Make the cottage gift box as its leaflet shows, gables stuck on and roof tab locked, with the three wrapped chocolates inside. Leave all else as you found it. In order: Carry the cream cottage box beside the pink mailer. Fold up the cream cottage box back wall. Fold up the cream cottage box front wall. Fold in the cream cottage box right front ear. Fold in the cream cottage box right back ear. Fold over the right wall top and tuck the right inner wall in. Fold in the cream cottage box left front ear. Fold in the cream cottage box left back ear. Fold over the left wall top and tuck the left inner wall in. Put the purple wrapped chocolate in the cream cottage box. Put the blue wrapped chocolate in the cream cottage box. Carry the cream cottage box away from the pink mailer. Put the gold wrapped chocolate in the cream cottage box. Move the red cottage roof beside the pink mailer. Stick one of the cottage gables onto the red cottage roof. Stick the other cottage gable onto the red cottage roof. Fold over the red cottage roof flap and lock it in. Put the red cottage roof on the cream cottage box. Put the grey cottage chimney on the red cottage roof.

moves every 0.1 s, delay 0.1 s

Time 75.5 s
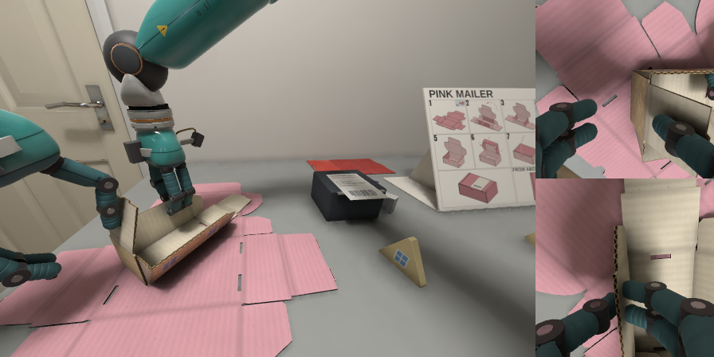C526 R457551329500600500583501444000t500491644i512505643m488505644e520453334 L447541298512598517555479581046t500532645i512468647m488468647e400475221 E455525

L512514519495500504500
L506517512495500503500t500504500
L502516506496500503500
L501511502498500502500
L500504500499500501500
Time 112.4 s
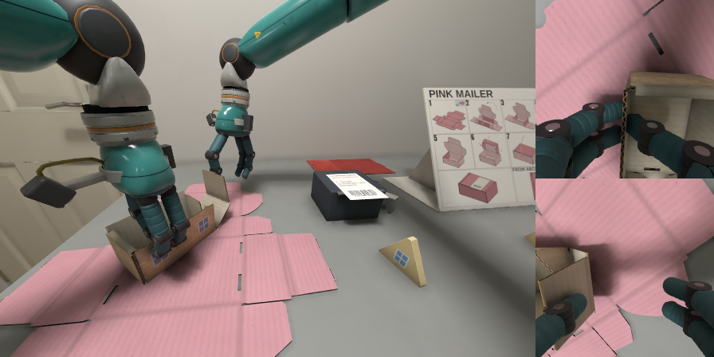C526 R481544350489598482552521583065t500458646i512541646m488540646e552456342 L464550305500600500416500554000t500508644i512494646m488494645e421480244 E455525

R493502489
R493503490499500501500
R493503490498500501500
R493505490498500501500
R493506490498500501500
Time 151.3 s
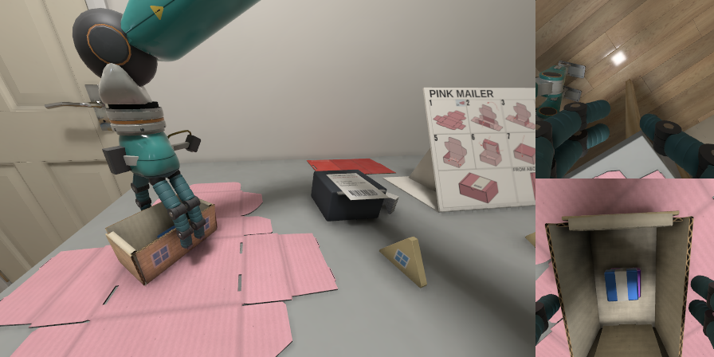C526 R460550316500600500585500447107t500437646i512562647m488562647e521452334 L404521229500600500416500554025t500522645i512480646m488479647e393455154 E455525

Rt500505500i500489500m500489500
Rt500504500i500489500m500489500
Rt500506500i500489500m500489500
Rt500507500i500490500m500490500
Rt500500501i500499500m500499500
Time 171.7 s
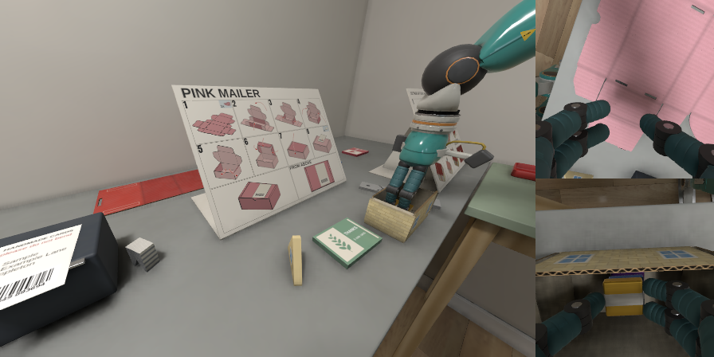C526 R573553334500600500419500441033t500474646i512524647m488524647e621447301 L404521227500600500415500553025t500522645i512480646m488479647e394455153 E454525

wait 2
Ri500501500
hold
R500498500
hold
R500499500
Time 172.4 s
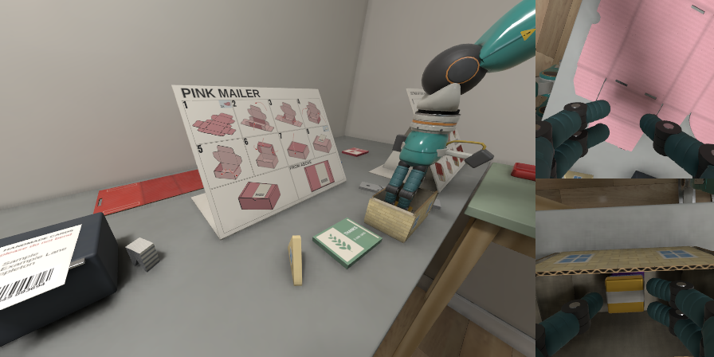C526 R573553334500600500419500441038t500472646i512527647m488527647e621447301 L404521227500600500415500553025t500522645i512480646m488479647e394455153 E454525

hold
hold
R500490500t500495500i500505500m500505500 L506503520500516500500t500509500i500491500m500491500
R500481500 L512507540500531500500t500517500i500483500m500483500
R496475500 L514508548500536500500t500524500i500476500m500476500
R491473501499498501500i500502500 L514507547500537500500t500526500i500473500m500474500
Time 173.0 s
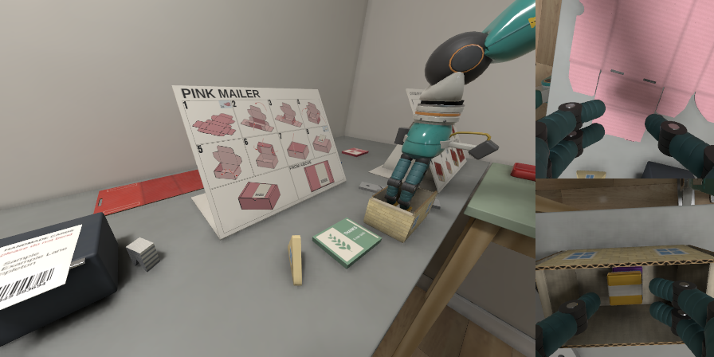C526 R573548334500600500419500441044t500469646i512530647m488530647e622446298 L407522236500600500430500571040t500530646i512472646m488472647e391459162 E454525

R481477500499496501500 L514507546500537500500t500522500i500477500m500478500e496511551
R470484500499495501500e493504517 L515508546501537500500e500509551
R459491499499493501500e485505529 L515508548501537500500m500493499
R452496497499491500500e476503538 L514509547500536500500
R448497494499491501500 L513507547501536501500
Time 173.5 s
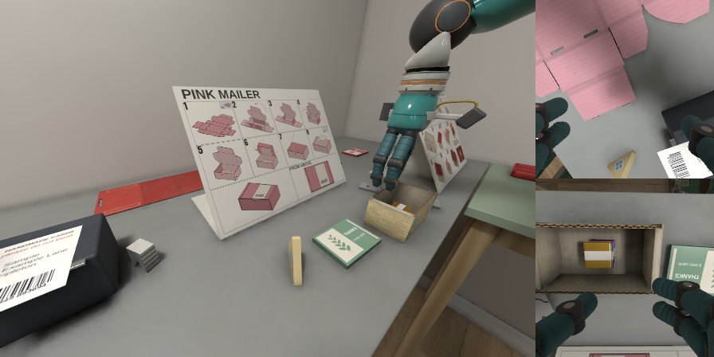C526 R560538334499600499424498435047t500467646i512532647m488532647e620447303 L415527261501600500492500600098t500558646i512443647m488443647e390466191 E454525

R449497491499491501500 L514507546501537500500
R450496488500490501500 L515506547501537500500
R451496484500490501500 L515508547501537500500
R452496481500490500500 L514508546501537500500
R453495477500490500500 L513507543501534500500
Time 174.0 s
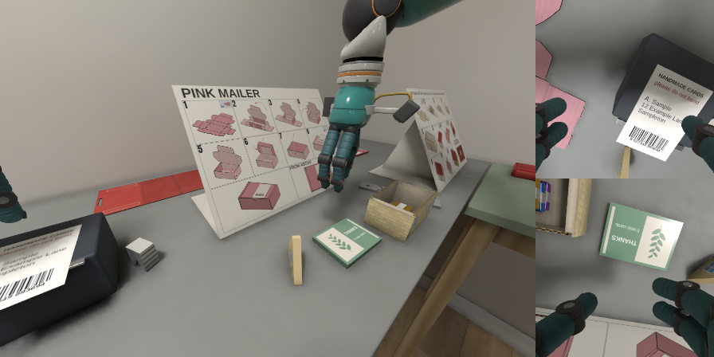C526 R532536328498600498437497422047t500467646i512532647m488532647e601447324 L424531287500600500558500581100t500559646i512442647m488442646e398470216 E454525

R455494474500489500500e451497526 L508504527501521500500
R458494471501489500500e449495521 L503501508
R459494467502489500500e445494517
R464495467502490500500e446496512 L500501498500500500500
R478496480501494500500
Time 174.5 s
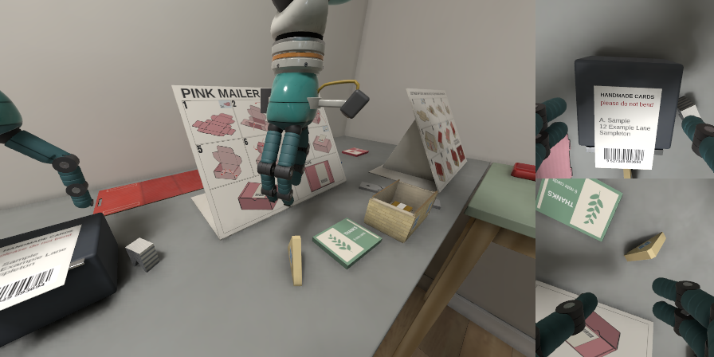C526 R508533314500600499455499411047t500467646i512532647m488532647e573446338 L428533299500600500581500558100t500559646i512442647m488442646e405472227 E454525

R494500493
hold
hold
R500500500 L499500500
hold
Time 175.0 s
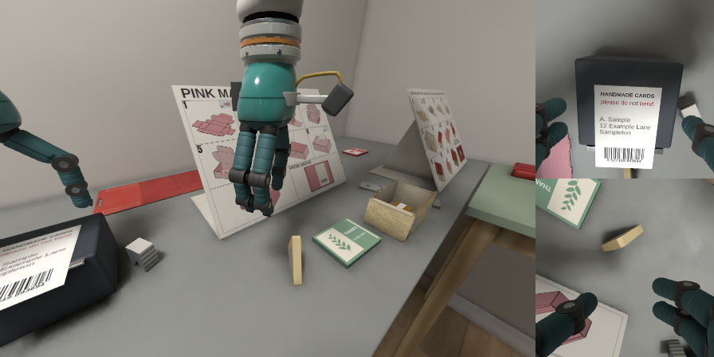C526 R502532309500600500460500409047t500467646i512532647m488532647e564445339 L428533299500600500581500558100t500559646i512442647m488442646e405472227 E454525

Lt500503500i500497500m500497500
Lt500514497i500486498m500486498
Lt500526492i500474493m500475493
Lt500535483i500464485m500464485
Lt500528484i500472486
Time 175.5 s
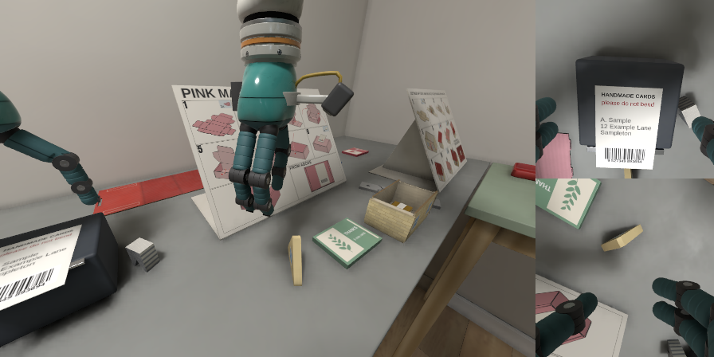C526 R502532309500600500459500409047t500467646i512532647m488532647e564445339 L428533299500600500581500558126t500572643i512429645m488429645e405472227 E454525

Li500481488m500481489
Lt500508493m500491493
hold
Lm500498498
L501505501t500492508i500510506m500509505
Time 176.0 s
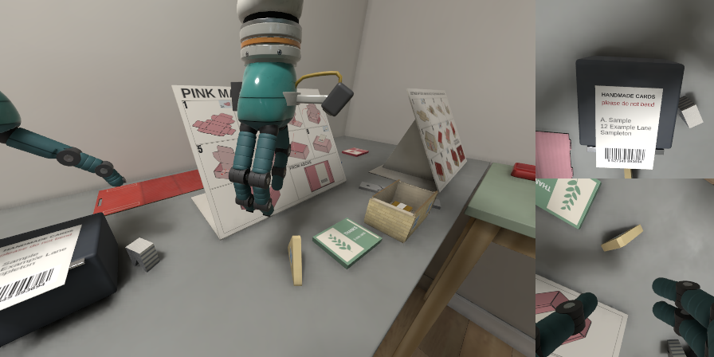C526 R502532309500600500459500409047t500467646i512532647m488532647e564445339 L428533299500600500581500558126t500601626i512399629m488400630e405472227 E454525

L501514502t500488510i500513508m500513508
L502521501t500488510i500513508m500513508
L502523501t500497502i500501500m500501500
L501523502t500491505i500505503m500505503
L500522501t500495503i500504503m500504503
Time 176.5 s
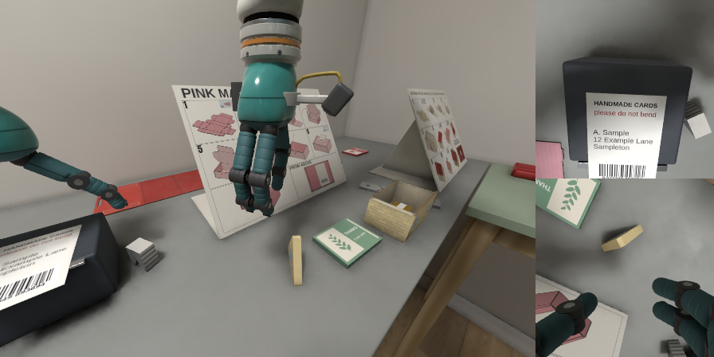C526 R503532309500600500459500409047t500467646i512532647m488532647e564445339 L428541299500600500581500558126t500590636i512411637m488412637e406476228 E454525

L499519500t500497502m500504503
L500517499t500499501i500503502m500502502
L500512500t500496502i500504502m500504502
Lt500500501i500501501m500501501
Lt500498501i500503502m500504502
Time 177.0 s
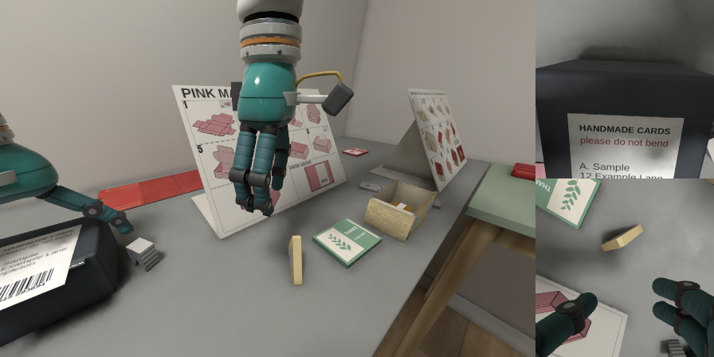C526 R502532309500600500459500409047t500467646i512532647m488532647e564445339 L428550300500600500581500558126t500585639i512416640m488416640e407481228 E454525

L500500500t500492504i500508504m500509504
Lt500501500i500499500m500499500
hold
hold
L500499499
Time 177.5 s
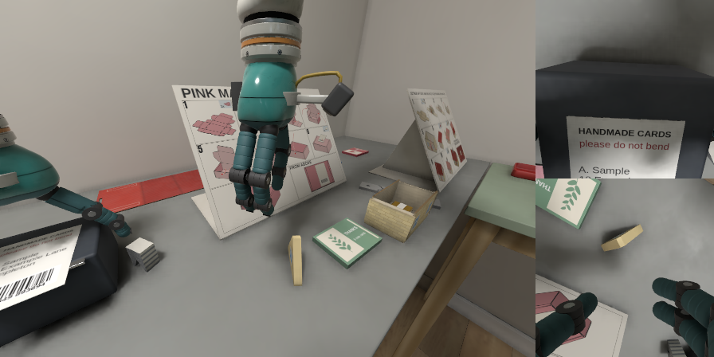C526 R502532309500600500459500409047t500467646i512532647m488532647e564445339 L428551300500600500581500558126t500583641i512418642m488418642e407481228 E454525

Lm500499499
hold
hold
Lt500490506i500510506m500509506
Lt500486506i500514506m500512506
Lt500487505i500514505m500513505
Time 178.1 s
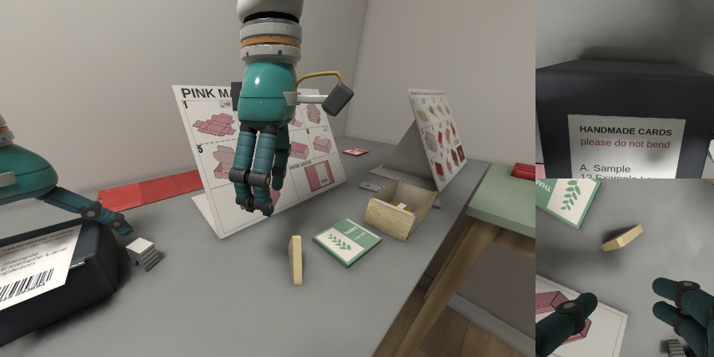C526 R502532309500600500459500409047t500467646i512532647m488532647e564445339 L428550299500600500581500558126t500583641i512418642m488417642e406481228 E454525

Lt500493501i500512501m500513502
Lt500508497i500506501m500513501
Lt500505498i500501501m500501501
Lt500493503i500505503m500503502
Lt500482506i500515504m500513504
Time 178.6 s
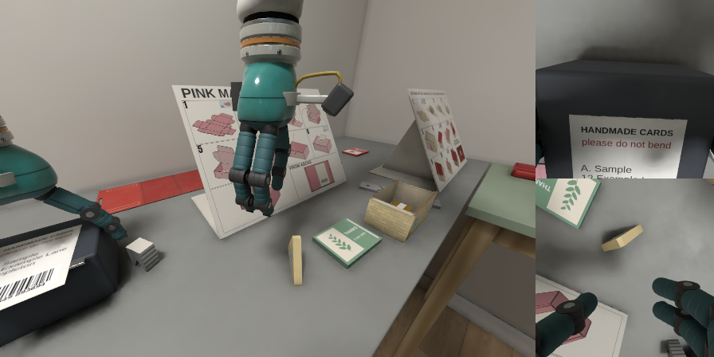C526 R503532309500600500459500409047t500467646i512532647m488532647e564445339 L428551299500600500581500558126t500578643i512432647m488434647e406481228 E454525

Lt500481506i500518504m500518504
Lt500479506i500522502m500522502
Lt500478506
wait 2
L499501500
L498501498
L496501497
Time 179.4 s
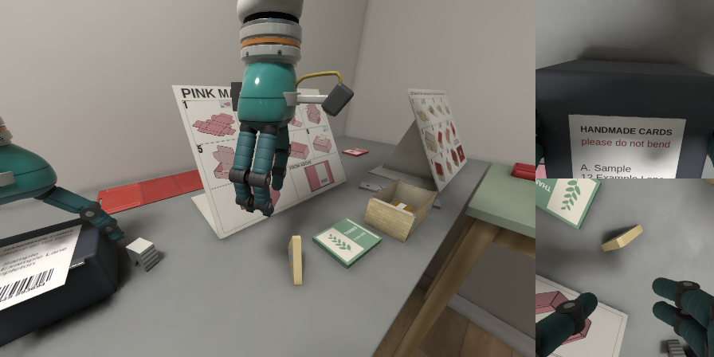C526 R502532309500600500459500409047t500467646i512532647m488532647e564445339 L428550299501600500581499558120t500572646i512435647m488436647e406481228 E454525

L495501496
L495501496
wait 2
L499501499t500489504i500509502m500509502
L502501501t500499500i500499500m500499500
L502501502t500501500i500499500m500499500
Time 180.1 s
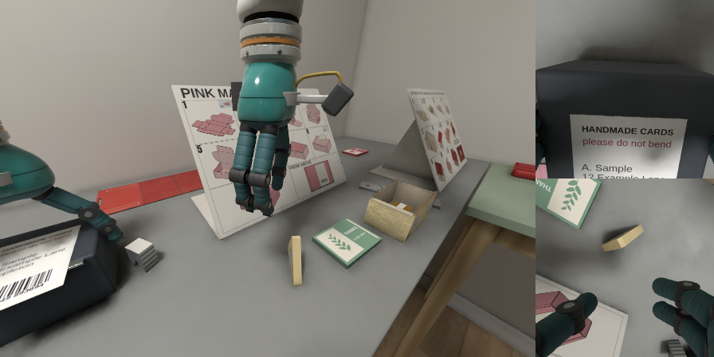C526 R502532309500600500459500409047t500467646i512532647m488532647e564445339 L428550299500600500581500558121t500574645i512436647m488436647e406481228 E454525

L502500501t500502500i500498500m500498500
L501498501t500503500i500498501m500498501
L501497501t500506498i500492499m500492499
L501497501t500510494i500486495m500486495
Lt500506495i500486494m500486494
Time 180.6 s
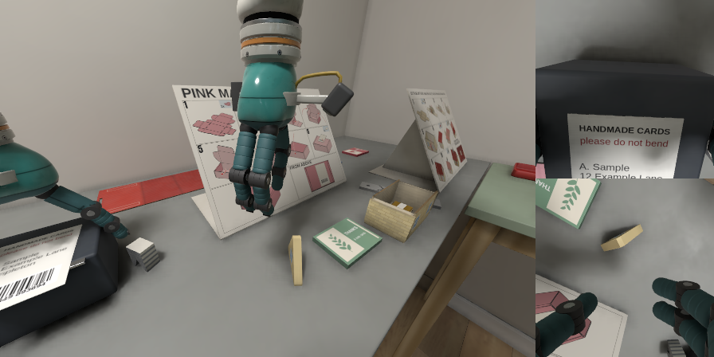C526 R503532309500600500459500409047t500467646i512532647m488532647e564445339 L429550300500600500581500558126t500579644i512429646m488429646e407481228 E454525

Lt500501499i500493497m500492497
Lt500498501i500499499m500499499
Li500502501m500502501
hold
L500492500t500495503i500502501m500502501
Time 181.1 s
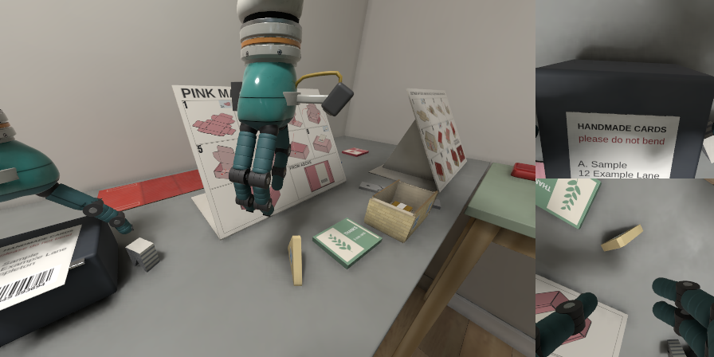C526 R502532309500600500459500409047t500467646i512532647m488532647e564445339 L429550300500600500581500558126t500583641i512418642m488418642e407481228 E454525

L500479500t500491505i500505502m500505502
L500470497500502500500t500499500i500502501m500502501
L500468492500506500500t500496502i500506503m500506503
L498474484500513500500t500502499i500500501m500500501
L497486474500522500500t500497501i500502501m500502501
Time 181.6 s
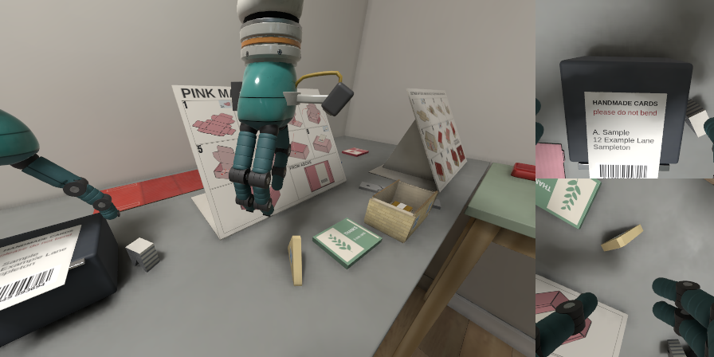C526 R502532309500600500459500409047t500467646i512532647m488532647e564445339 L428538298500600500584500555126t500578644i512422644m488422644e405474227 E454525

L496499464500531500500t500502499i500499499m500499499
L495507457499537500500
L494512453499541500500
L494514452499542499500i500499500m500499500
L495514451499542499500
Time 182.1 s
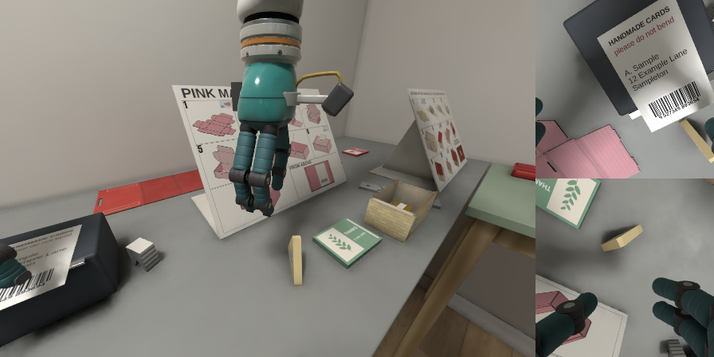C526 R502532309500600500459500409047t500467646i512532647m488532647e564445339 L426537279499600501600501498126t500579643i512423644m488423644e395473210 E454525

L495513452499542500500e489497457
L494513452499542500500e492495457
L495513452499542499500e494496456
L496511463500532499500
L498505483500515500500
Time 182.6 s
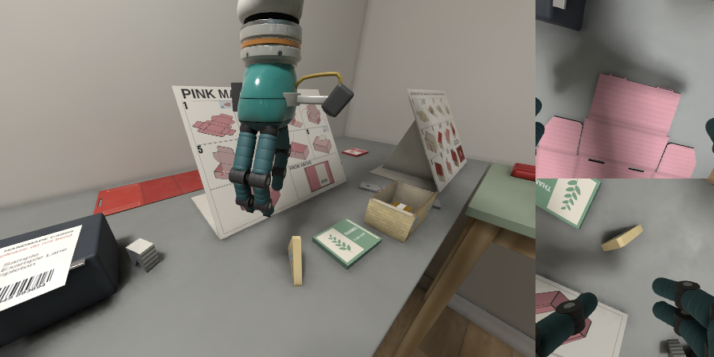C526 R502532309500600500459500409047t500467646i512532647m488532647e564445339 L422545252500600500568500427126t500579643i512422644m488422644e389472186 E454525

hold
L500500501
hold
L500505501t500496502i500501500m500501500
L501514503t500491504i500505502m500505502
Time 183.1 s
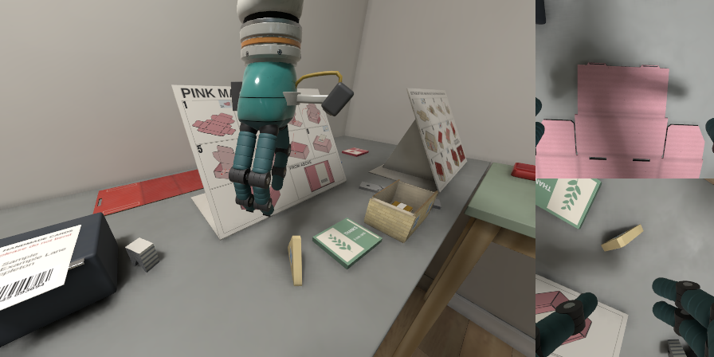C526 R502532309500600500459500409047t500467646i512532647m488532647e564445339 L422546247500600500558500418126t500579643i512422644m488422644e389472181 E454525

L501521504t500496502i500503502m500503502
L501523503i500503502m500503502
L501521502499500500500t500497501i500503501m500503501
L500519501t500490504i500508503m500508503
L500515500t500499501i500503501m500503501
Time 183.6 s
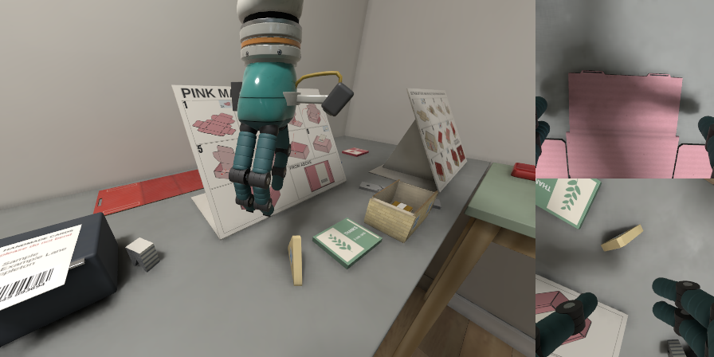C526 R502532309500600500459500409047t500467646i512532647m488532647e564445339 L422556249500600499558500419126t500573646i512426647m488426647e389478184 E454525

L500511500t500504498i500499499m500499499
L500507500
Li500497499m500497499
Lt500502499
Li500498500m500498500
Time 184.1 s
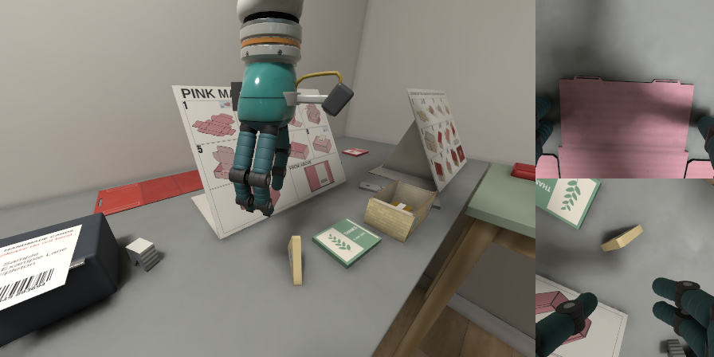C526 R502532309500600500459500409047t500467646i512532647m488532647e564445339 L422561249500600500558500419126t500574646i512428647m488428647e390481185 E454525

hold
Lt500491500i500509500m500509500
L500500499t500487500i500512500m500512500
L500499499t500487500i500513500m500512500
Lt500490500i500512500m500512500
Lt500493500i500506500m500506500
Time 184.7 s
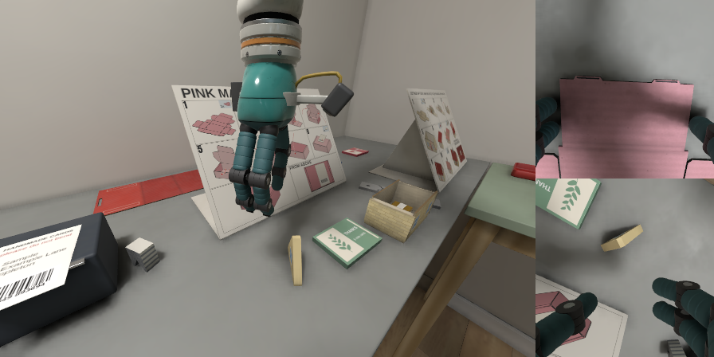C526 R502532309500600500460500409047t500467646i512532647m488532647e564445339 L422560249500600500558500419111t500564645i512436646m488436646e390481185 E454525

Lt500505501i500502501m500501501
Lt500501502i500504501m500504501
L495501495t500499501i500505501
L487501487t500494501i500507501m500507501
L481501480i500507501m500507501
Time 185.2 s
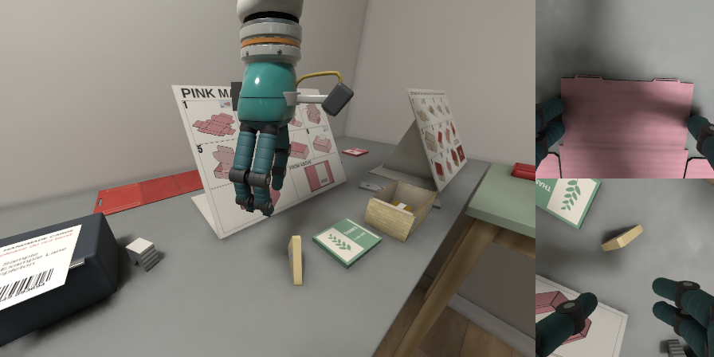C526 R502532309500600500459500409047t500467646i512532647m488532647e564445339 L422560249500600500558500418106t500563646i512440646m488440646e389480184 E454525

L478502477t500495501
L474502475t500495500i500506500m500507500
L467502469497494502500t500495500m500509500
L498501498500500500500t500495500i500510501m500510501 B500500500
L499501501t500495500i500511501m500513501
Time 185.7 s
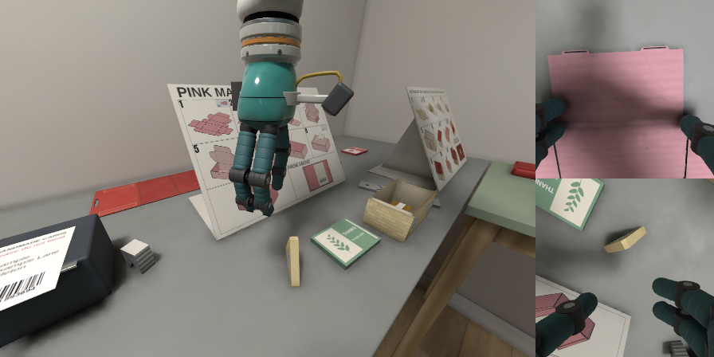C526 R502532309500600500459500409047t500467646i512532647m488532647e563445338 L417560242505600503549500413100t500557647i512441646m488438646e388477172 E454525

Lt500494500i500510501m500512501
Lt500493501i500508501m500512501
Lm500513501
L499501497
L499493497499496500500t500496500i500503501m500509501
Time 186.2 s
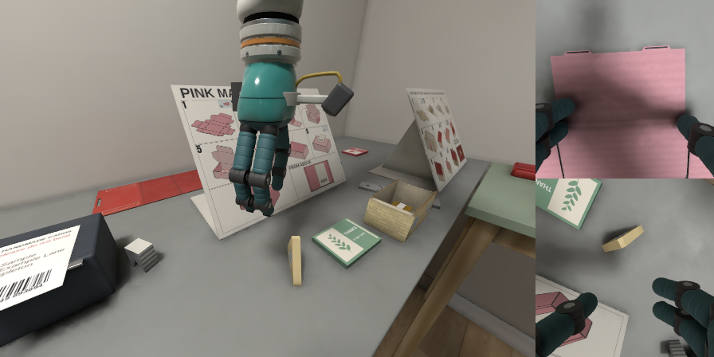C526 R502532309500600500459500409047t500467646i512532647m488532647e564445339 L418560244503600503550501413091t500555647i512450647m488443647e389478175 E454525

L499482498498495501500t500503500i500494501m500500501
L499470501498494502500t500511499i500486500m500488500
L501463501497491503500t500512498i500486499m500487499
L501472500497492502500
L500489500t500505499
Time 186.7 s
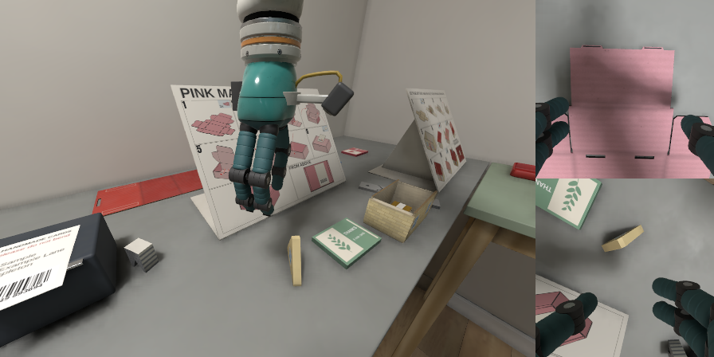C526 R502532309500600500459500409047t500467646i512532647m488532647e564445339 L417548244500600501558500419102t500561646i512442648m488441647e389472176 E454525

Lt500502500
L500500500
hold
Lt500499500
Li500499500
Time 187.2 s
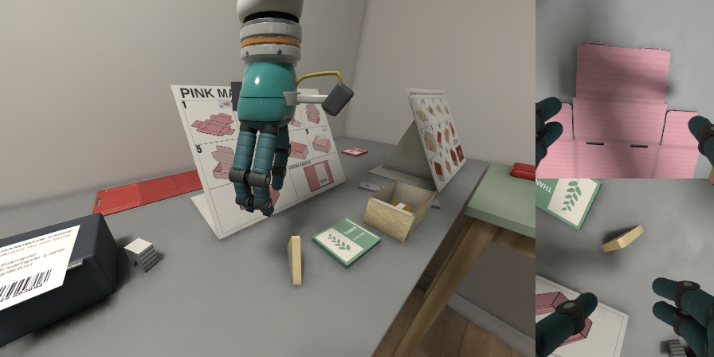C526 R502532309500600500459500409047t500467646i512532647m488532647e564445339 L418545244500600499561499421110t500564646i512438647m488437647e389471176 E454525

Lt500502500i500497500m500497500
Lt500506500i500493500m500494500
Lt500507501i500491500m500492500
Lt500507500i500492500m500492500
Lt500505500
hold
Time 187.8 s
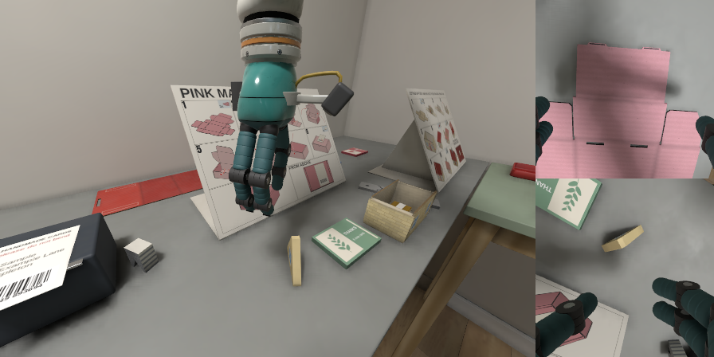C526 R502532309500600500459500409047t500467646i512532647m488532647e564445339 L418545244500600499561499421126t500573646i512427647m488427646e389471176 E454525

Lt500502500
hold
R500497501500495500500t500494500i500505500m500505500
R501488506500480500500t500486500i500514500m500513500
R501478511500466500500t500487500m500513500
R501475512500461500500
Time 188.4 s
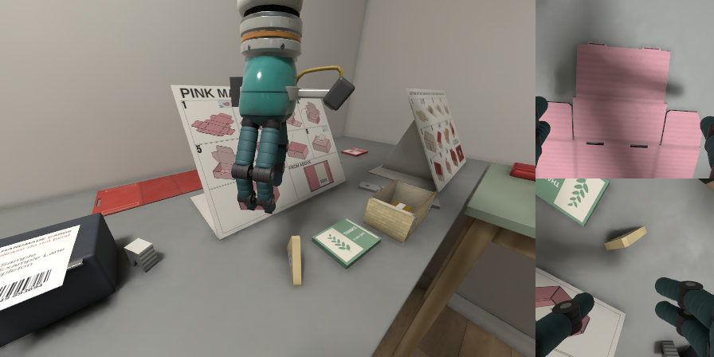C526 R503530310500600500472500404058t500462646i512537647m488537647e566445339 L418545244500600499561499421126t500576646i512426647m488426647e389471176 E454525

R501475512501460499500
R501475512501460499500
R501475512500460500500i500501500e510491494
R501475511500460500500
R501475512500459500500
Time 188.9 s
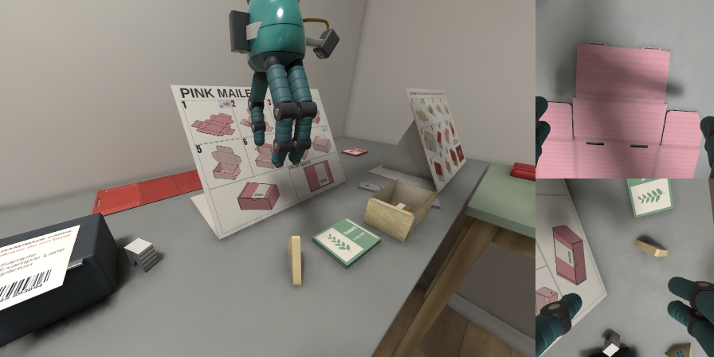C526 R503516317500600500545500411075t500454646i512545647m488546647e573441336 L418545244500600499561499421126t500576646i512426647m488426647e389471176 E454525

R501476512500460499500
R501475512501460500500
R501475511501460500500
R501475511501460500500
R501475512500460500500e503496497
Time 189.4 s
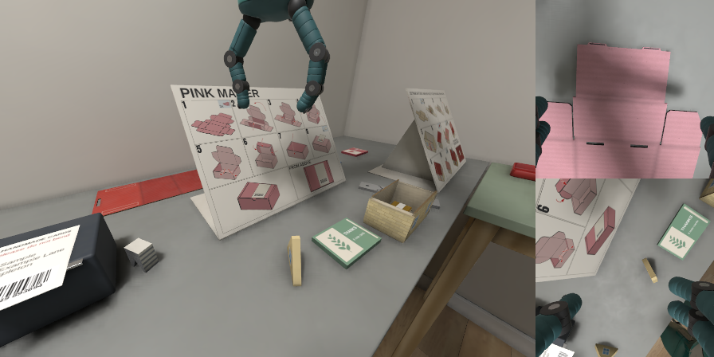C526 R504502323500600500594500466075t500454646i512546647m488546647e578439334 L418545244500600499561499421126t500576646i512426647m488426647e389471176 E454525

R501475512500459499500e502494497
R501475512501459499500
R501479510501465500500
R501488506500480500500
R500497502
